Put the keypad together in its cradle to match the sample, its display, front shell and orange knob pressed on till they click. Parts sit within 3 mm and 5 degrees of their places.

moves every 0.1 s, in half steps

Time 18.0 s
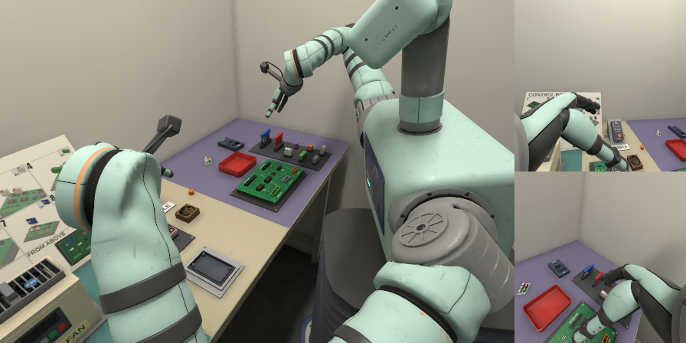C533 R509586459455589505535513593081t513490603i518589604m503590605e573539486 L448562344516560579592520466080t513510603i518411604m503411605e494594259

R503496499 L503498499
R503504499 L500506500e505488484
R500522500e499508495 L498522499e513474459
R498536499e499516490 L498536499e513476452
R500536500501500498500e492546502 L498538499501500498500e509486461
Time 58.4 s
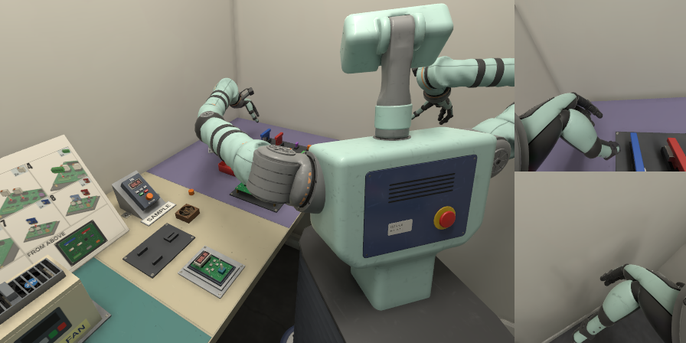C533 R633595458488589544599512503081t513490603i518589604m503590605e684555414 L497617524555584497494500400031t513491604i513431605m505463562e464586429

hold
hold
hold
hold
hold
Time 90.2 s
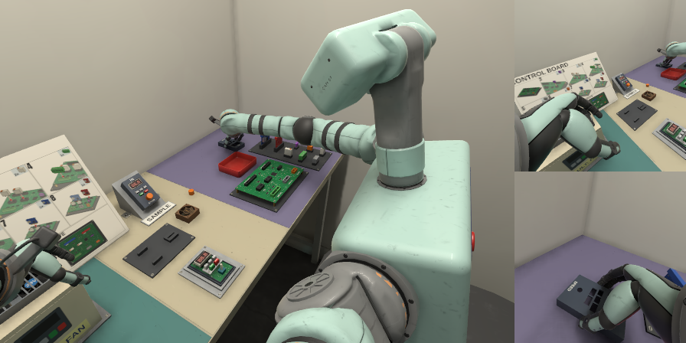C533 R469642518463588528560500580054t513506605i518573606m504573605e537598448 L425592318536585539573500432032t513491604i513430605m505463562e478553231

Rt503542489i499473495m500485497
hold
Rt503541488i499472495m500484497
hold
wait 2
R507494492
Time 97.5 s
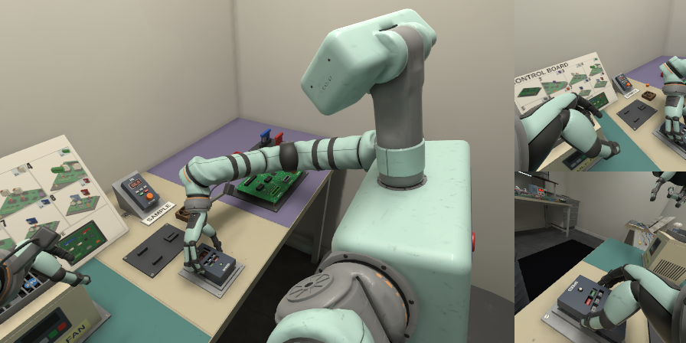C533 R467637358541588475447500415052t512508605i517572605m503573605e521609427 L425592318536585539573500432032t513491604i513430605m505463562e478553231

R502508497
R502508497
R502508497500502500500
R501508498
R501508498
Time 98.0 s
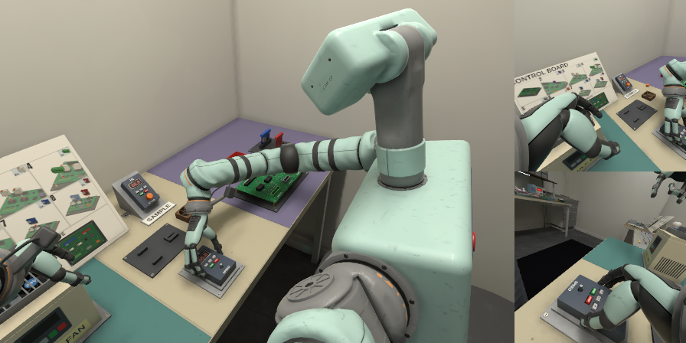C533 R467639358540588474447500415052t512508605i517572605m503573605e521611427 L425592318536585539573500432032t513491604i513430605m505463562e478553231

R502512497
R502516497
R501516498
Rt503541488
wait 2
R504510498t501522497i500486499m500492499
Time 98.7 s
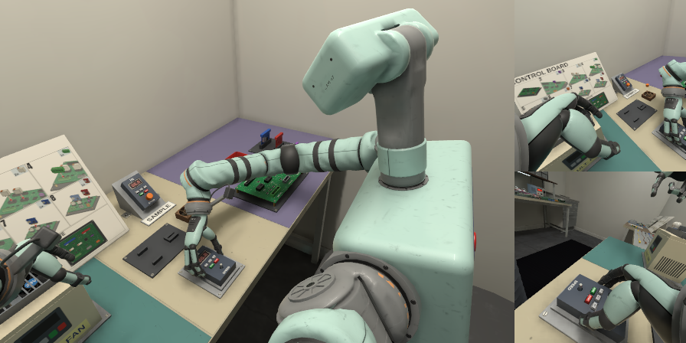C533 R466639358540588474447499415053t514507605i518572605m504573605e521611427 L425592318536585539573500432032t513491604i513430605m505463562e478553231

R504506498t499500500i500499500m500499500
R504502498t500499500i500501500m500501500
R504500498t500499500i499501500m500501500
R504496498t500499500i500502500m500502500
Rt500498500i500502500m500502500
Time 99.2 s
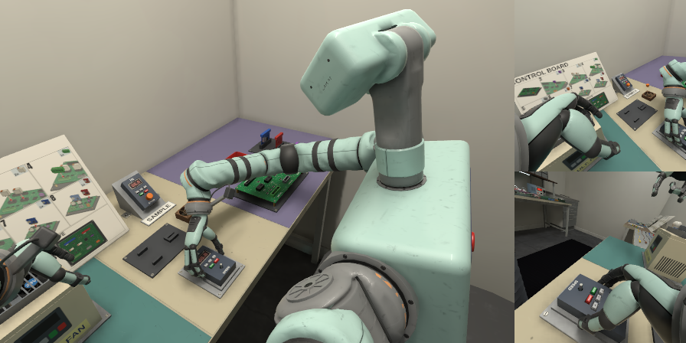C533 R467639358540588474447500415059t514504604i518575605m504575605e521611427 L425592318536585539573500432032t513491604i513430605m505463562e478553231

R502496497t500491499i500509500m500508500
Rt499489499i500512499m500512500
Rt499492500i500508499m500509500
Rt500497500i500502500m500503500
Ri500498500m500498500
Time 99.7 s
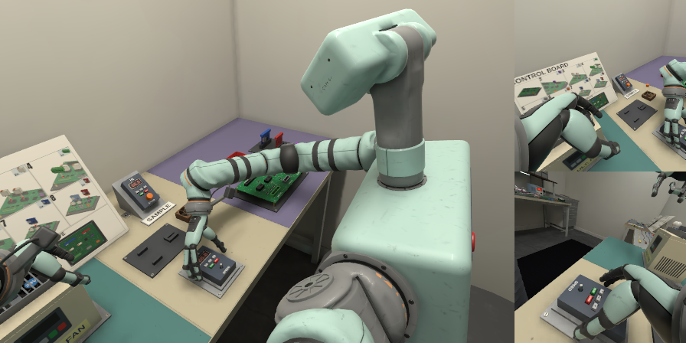C533 R467639358540588474447500415080t513494604i518586605m504586605e521611427 L425592318536585539573500432032t513491604i513430605m505463562e478553231

R502492497t500501500
R502486497i500498500
R501474498
R501462498
R501450498
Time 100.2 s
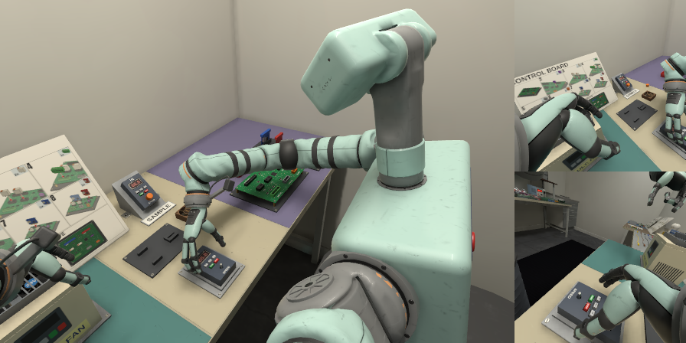C533 R467632358540588474447500415077t513495604i518584605m504584605e520607428 L425592318536585539573500432032t513491604i513430605m505463562e478553231

R501444498
R502456497
R502470497
R502484497
R502494497
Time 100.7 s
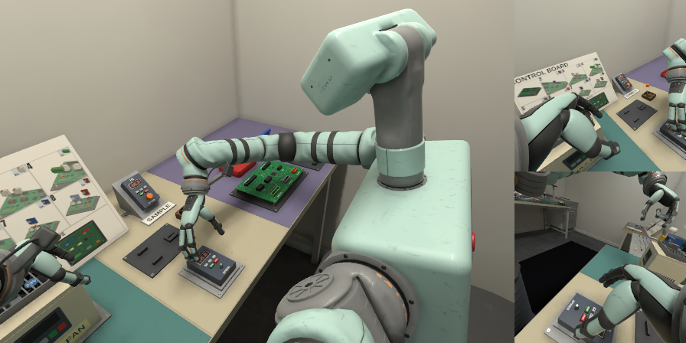C533 R467624358540588474447500415077t513495604i518584605m504584605e519601429 L425592318536585539573500432032t513491604i513430605m505463562e478553231

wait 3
Rt500499500i501502500m500501500
Rt500497500i501504500m501503500
Rt500496499i502505499m501505500
Rt500496499m501504500
Rm501503500
hold
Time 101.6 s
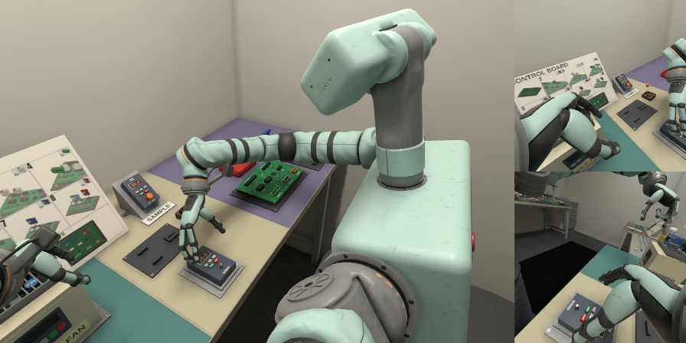C533 R467624358540588474447500415081t513489603i520586605m505590605e519601429 L425592318536585539573500432032t513491604i513430605m505463562e478553231

hold
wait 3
R497498510504504505500t500508501i500499500m500497500
R492498525509508512500t500513501i500493500m500491500
R486500550516516524500t500516501i500490500m500488500
R481504570525524532500t500513500m500488500
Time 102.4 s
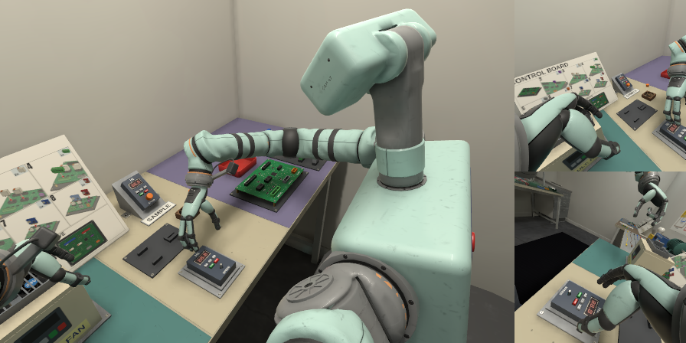C533 R464624367526594480439500421062t513503604i519577606m505579605e522600434 L425592318536585539573500432032t513491604i513430605m505463562e478553231

R477504582531528535500t500513500i501492499m500488500
R474504587534530537500t500512500i501490500m500488500e541498541
R473504588533530531500t500506500i500489500m500488500e538502534
R472504590529530525500t500504500i500495500m500495500
R470506592525530517500t500502500i500495500m500495500
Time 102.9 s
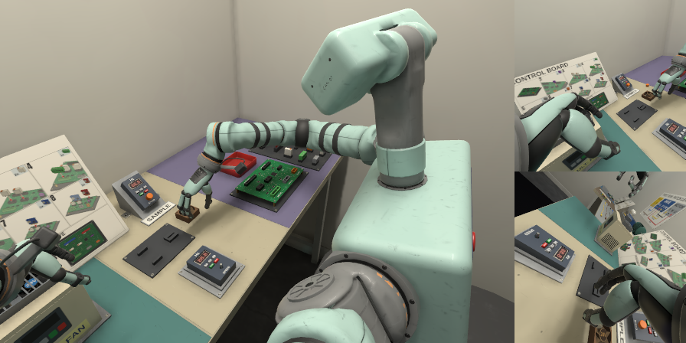C533 R455626393496600506419500442036t513516604i520565606m505564605e533598445 L425592318536585539573500432032t513491604i513430605m505463562e478553231

R468506595519532511500t501510498i499495499m500496499
R467506597509532505500t500501500i500498500m500498500
R467506597500532500500t501509498i499494499m500495499
R466506599493534496500t499496501i501500500m500500501
R467506597489532496500i500501500
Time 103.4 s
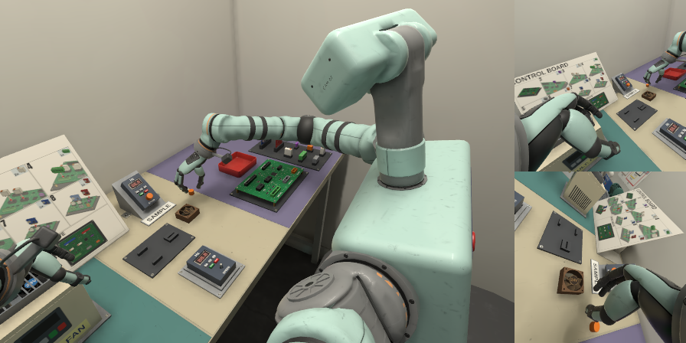C533 R446628422498600508405500469027t513521604i520560605m505560605e537597448 L425592318536585539573500432032t513491604i513430605m505463562e478553231

R470508589488530497500
R474514575488526497500t500498500m500501500
R482520545491518499500
R491522518496510500500
R496518502
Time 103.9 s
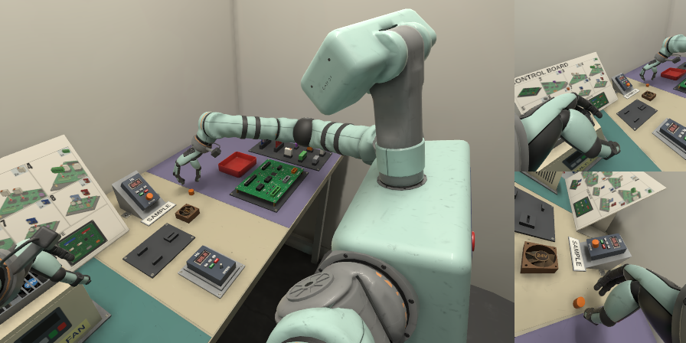C533 R440634436501600500401501486032t513517604i520561605m505561605e536599447 L425592318536585539573500432032t513491604i513430605m505463562e478553231

R500512496
hold
R500500496
hold
hold
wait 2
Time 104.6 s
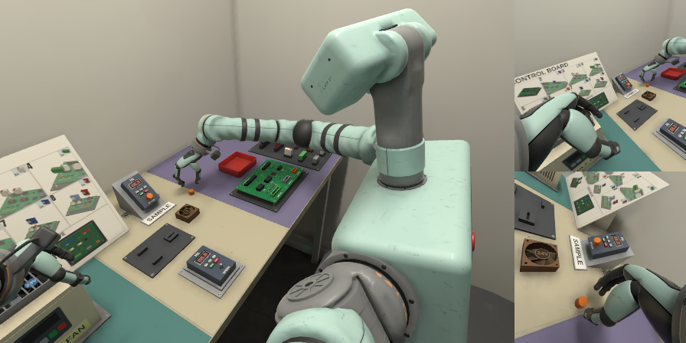C533 R440635436500600500401500486032t513517604i520561605m505561605e536600447 L425592318536585539573500432032t513491604i513430605m505463562e478553231

hold
R503496495
hold
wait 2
R503502495
R504508493
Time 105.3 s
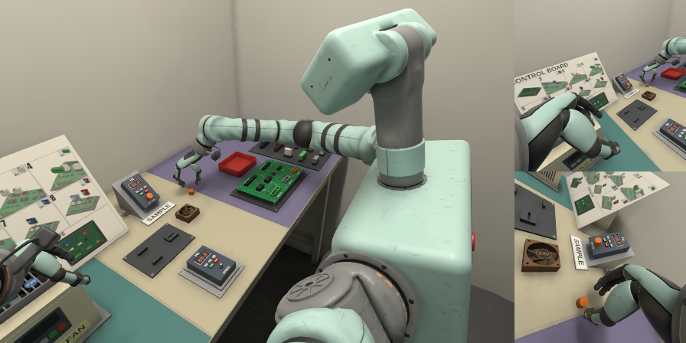C533 R440636436500600500401500486032t513517604i520561605m505561605e536600447 L425592318536585539573500432032t513491604i513430605m505463562e478553231

R502516492
R503522490
R503522490
R502518492
R503512495
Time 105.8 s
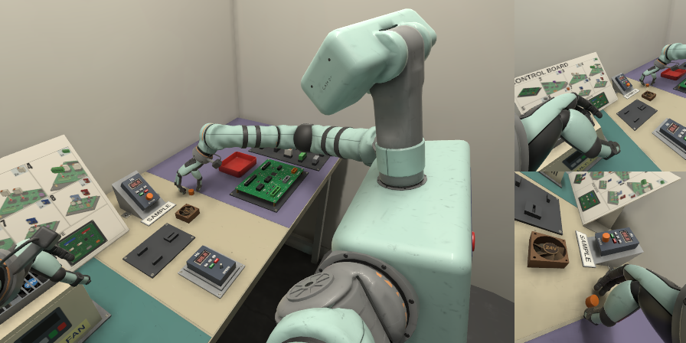C533 R441642434500600500401500486032t513517604i520561605m505561605e536603446 L425592318536585539573500432032t513491604i513430605m505463562e478553231

R503506495
hold
R502498497
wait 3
Rt500505500i500496500m500495500
hold
Ri500496500m500494500
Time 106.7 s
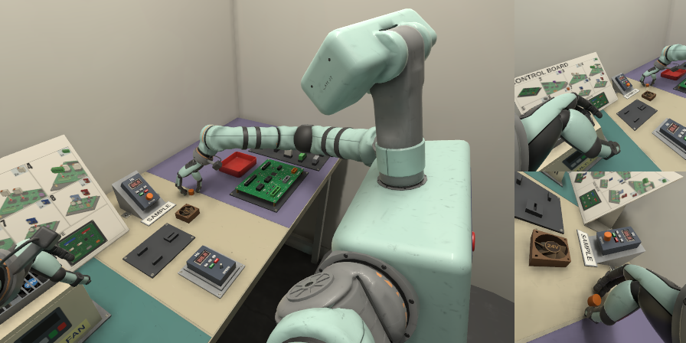C533 R441643434500600500401500486025t513521604i520559605m505558606e537604446 L425592318536585539573500432032t513491604i513430605m505463562e478553231

Rt500504500i500496500m500494500
Ri500496500m500494500
Rt500504500i500496500m500494500
Rt500504500i500496500m500494499
Rt500499500i500496500m500499499
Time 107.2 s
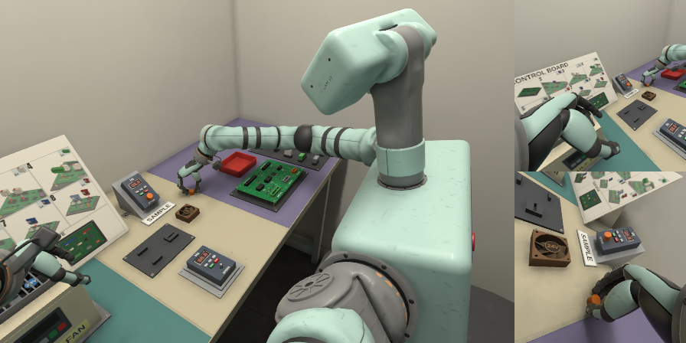C533 R441643434500600500401500486015t513524605i520553605m505550606e537604446 L425592318536585539573500432032t513491604i513430605m505463562e478553231

Ri500495500
Ri500495500
Ri500495500
Rt500503500i500499500
Rt501508498i500498499m500498499
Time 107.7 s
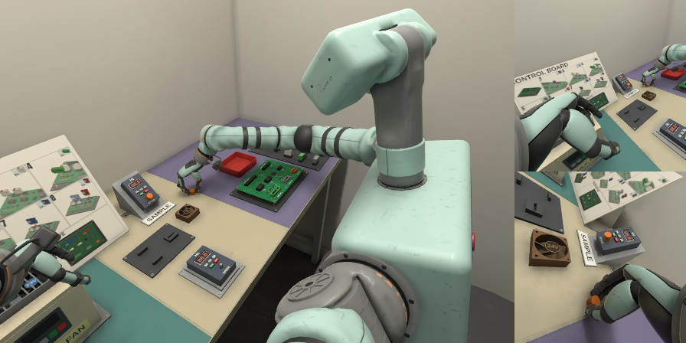C533 R441643434500600500401500486014t513522605i520548606m505550605e537604446 L425592318536585539573500432032t513491604i513430605m505463562e478553231

hold
Rt501507498m500497499
Rt500507498i499496498m500496499
Rt501508498i498495498
hold
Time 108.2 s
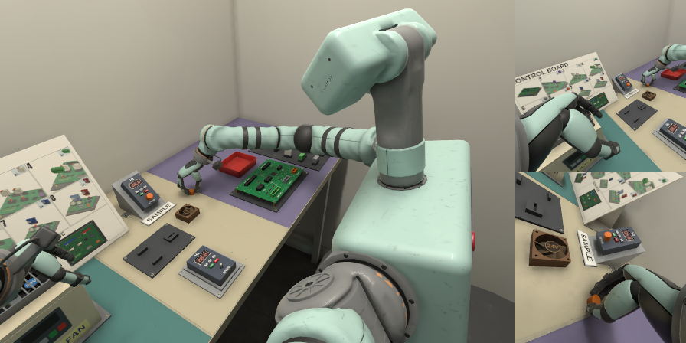C533 R441643434500600500401500486011t513525604i520548605m505550605e537604446 L425592318536585539573500432032t513491604i513430605m505463562e478553231

Rt501509498m500496498
R502496497
R502492497
R502484497
R502474497
